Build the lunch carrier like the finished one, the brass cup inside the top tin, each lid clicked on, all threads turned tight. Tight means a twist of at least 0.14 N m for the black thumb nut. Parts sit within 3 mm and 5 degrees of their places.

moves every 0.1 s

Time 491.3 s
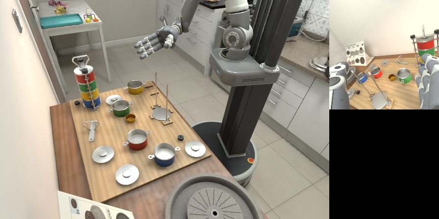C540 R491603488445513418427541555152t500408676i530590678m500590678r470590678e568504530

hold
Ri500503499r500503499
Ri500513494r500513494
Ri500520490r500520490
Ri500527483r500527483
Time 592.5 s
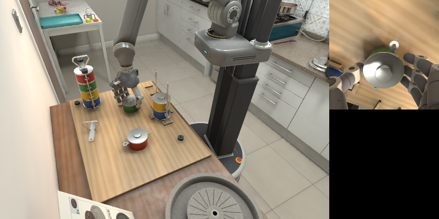C540 R461660459500600500423500564082t500445676i530549678m500550678r470550678e504503473

Rt500501500i500495500m500499500r500495500
Rt500499500i500495500r500495500
Ri500495500r500495500
Ri500495500r500495500
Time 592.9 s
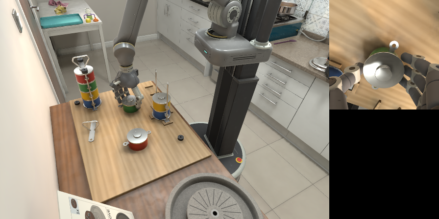C540 R461660459500600500423500564082t500445676i530544678m500550678r470544678e504503473

Ri500495500r500495500
Ri500495500r500495500
Ri500495500r500495500
Ri500495500r500495500
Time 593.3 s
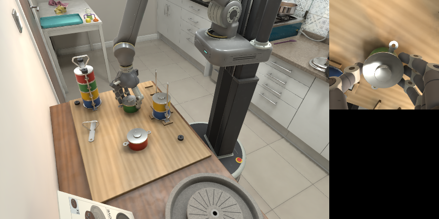C540 R461660459500600500423500564083t500444676i530538678m500550678r470539678e504503473

Rt500505500i500498500m500498500r500498500
Rt500516499i500495499m500493500r500494499
Rt500526497i500490498m500488499r500490498
Rt500527496i500488497m500487499r500488497
Rt500527496i500485497m500485498r500485497
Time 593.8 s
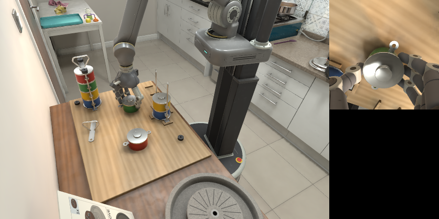C540 R462660459500600500423500564078t500448676i530538678m500549678r470538678e504503473

R500497501
R500494500
R500489500
R500484500
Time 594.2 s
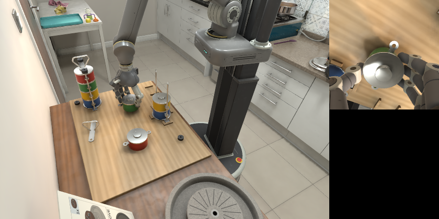C540 R462658459500600500423500564077t500448676i530537678m500548678r470538678e506501473

R500479500
R501478500
R500486500
R500495500
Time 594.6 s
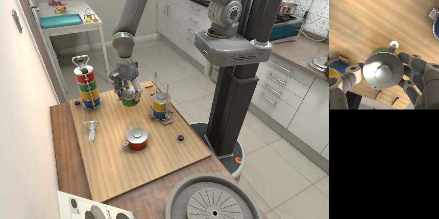C540 R462650459500600500423500564077t500448676i530537678m500548678r470538678e511496475

hold
hold
R501485498500493500500
R502470496500486500500
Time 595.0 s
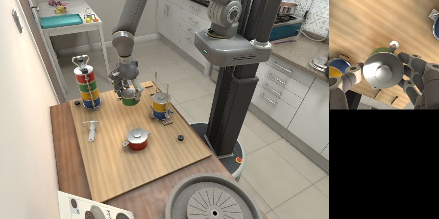C540 R462647459500600500420500561077t500448676i530537678m500548678r470538678e512494476

R504465494500483500500
R506468493501482500500
R507471491501481500500e517485512
R508473490500481499500e515486512
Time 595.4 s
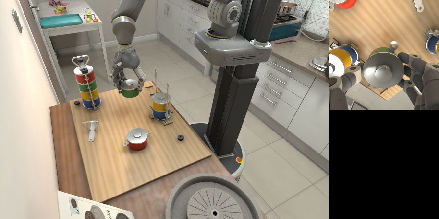C540 R464633456499600500407499536077t500448676i530537678m500548678r470538678e521486481

R508475490500482499500e515488508
R509476489500482500500
R511478488500482500500
R512478489500482500500
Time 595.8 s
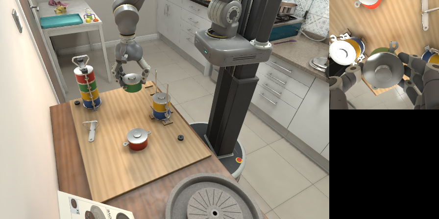C540 R468622451499600500400499509077t500448676i530537678m500548678r470538678e528481484

R512479489500482500500
R513481489500482499500
R516482490500482499500
R518482490500482500500
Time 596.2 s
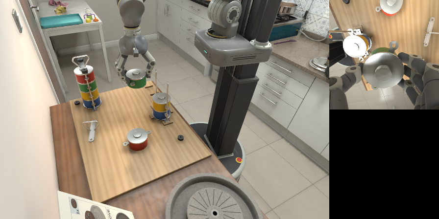C540 R474614446499600500402499481077t500448676i530537678m500548678r470538678e535477487

R519483491500482500500
R521484492500482500500
R524486495501482500500
R526487498501482500500
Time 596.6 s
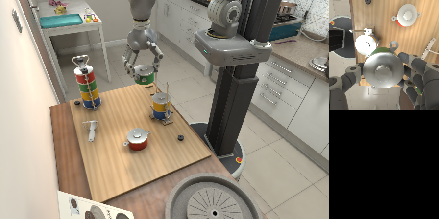C540 R484607443498600500411499454077t500448676i530537678m500548678r470538678e544473490

R529489502500482499500
R529491505500482499500
R526494508500485499500
R521498509500489499500
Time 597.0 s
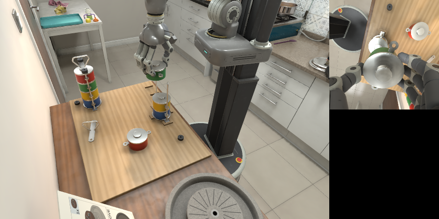C540 R496603445499600500426499432077t500448676i530537678m500548678r470538678e554470494

R512500505500494500500
hold
R500500500501500499500
hold
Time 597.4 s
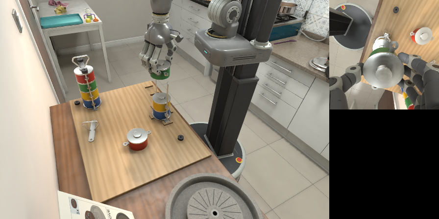C540 R499603446499600500430499428077t500448676i530537678m500548678r470538678e557470495

hold
R503506501
R506512501499500499500
R505514500
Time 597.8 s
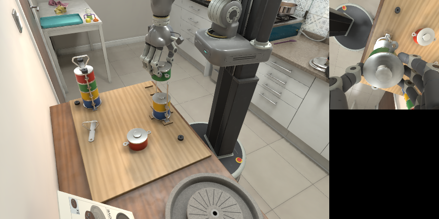C540 R501606446500600500430500428077t500448676i530537678m500548678r470538678e555470494

R501512500
R501510500
R500508500
R500507500
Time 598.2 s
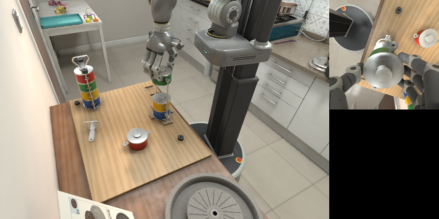C540 R501611446500600500430500428077t500448676i530537678m500548678r470538678e552471493

R500506500
R500506500
R500505500
hold
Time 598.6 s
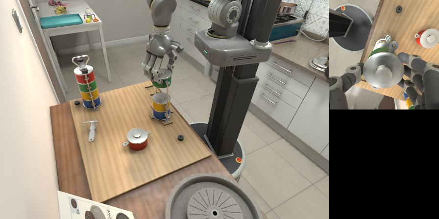C540 R501613446500600500430500428077t500448676i530537678m500548678r470538678e550471492

R500500501
hold
hold
R500509500
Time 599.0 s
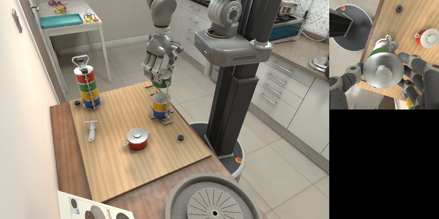C540 R501614446500600500430500428077t500448676i530537678m500548678r470538678e550471492

R500519500
R500526500
R500528500
R500525500
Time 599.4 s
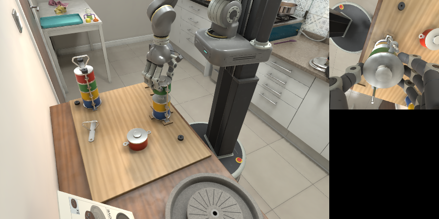C540 R501624446500600500430500428077t500448676i530537678m500548678r470538678e541475487

R500521500
R501516500
R501512500
R500509500
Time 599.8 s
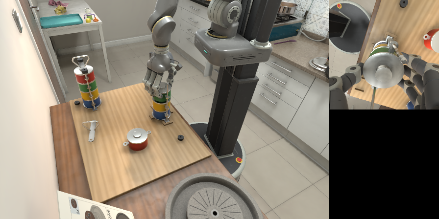C540 R501632446500600500430500429077t500448676i530537678m500548678r470538678e535478483

R500506500
R500503500
hold
hold
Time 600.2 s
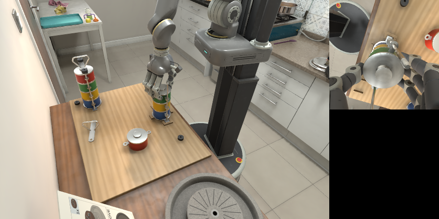C540 R501634446500600500430500428077t500448676i530537678m500548678r470538678e534479482

Rt500513499i500493499m500492500r500492499
Rt500499500i500499500m500499500r500499500
R500500501t500499500i500501500m500501500r500501500
Rt500498500i500503500m500503500r500503500
Rt500498500i500504500m500504500r500504500
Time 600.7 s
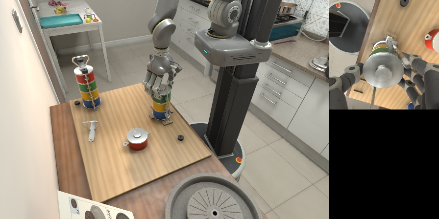C540 R501634446500600499430500428082t500445676i530539678m500550678r470540679e534479482

R500500500t500493500i500512500m500508500r500512500
Rt500489500i500519500m500509500r500518500
Rt500493500i500515500m500505500
Rt500499500r500508499
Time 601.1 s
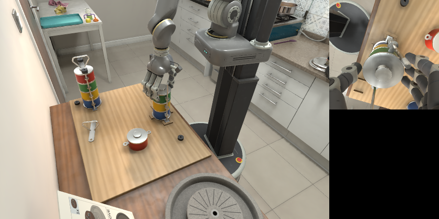C540 R501634446500600500430500428099t500437676i530556679m500558678r470556679e534479482

Rt500503500
R500494500
R500484500
R500473500t500499500i500502500m500501500r500502500
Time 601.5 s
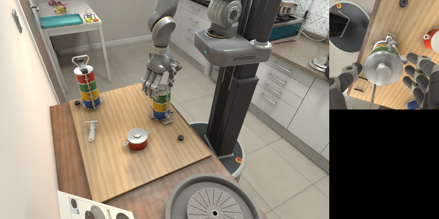C540 R501631446500600500430500429096t500439676i530558679m500558678r470558678e536477484

R500464500t500499500
R494463498500504500500
R484469493499511501500
R476479488497516502500
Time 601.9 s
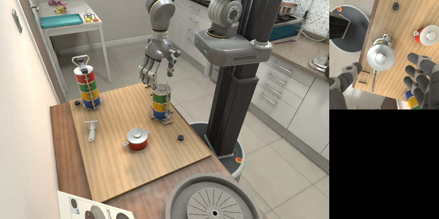C540 R498616445499600499425498434097t500438676i530559679m500559678r470559678e546472490

R474487485496517502500
R476492484495517503500
R478496483493517504500
R481499481493517504500
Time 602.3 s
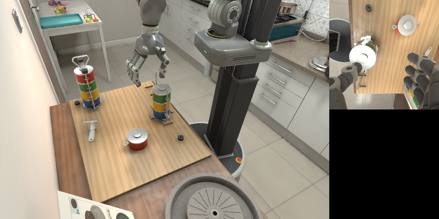C540 R487612438493599492410490456097t500438676i530559679m500559678r470560678e545473489

R484502480493517504500
R486505480492516503500
R489508480492516503500
R491510481492516503500
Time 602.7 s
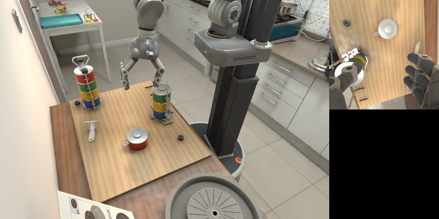C540 R480614429486598484403483482097t500438676i530559679m500559678r470560678e541475485

R493512480491516502500
R495514480490516502500
R498517481490516502500
R500518483490515502500
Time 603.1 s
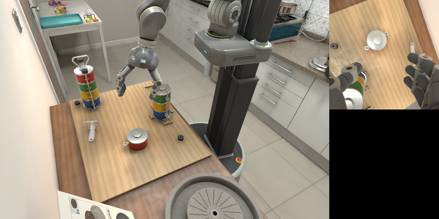C540 R478620419478594475403480510098t500438676i530559679m500559678r470560678e538478479

R501519483490515501500
R503521484490515501500
R504523485490515501500
R505525485489515500500
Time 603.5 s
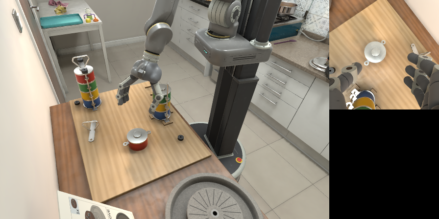C540 R478629412470590468408482535098t500438676i530559679m500559678r470560678e533482472

R506527486488515499500
R506529487489514499500
R505529487492512498500
R501523488498508495500
